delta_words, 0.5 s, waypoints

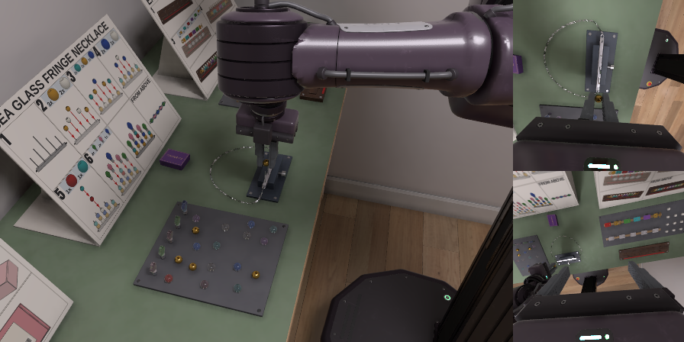R 9 363 981, 0 100 0, 35 0 94, 110. L 24 638 711, 0 100 -1, 96 0 -27, 13. Camera 724, 0 68 73, 100 -1 0

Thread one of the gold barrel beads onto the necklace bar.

R right 0 tipaway 0 L down 3 near 2 tipaway 0 close 13
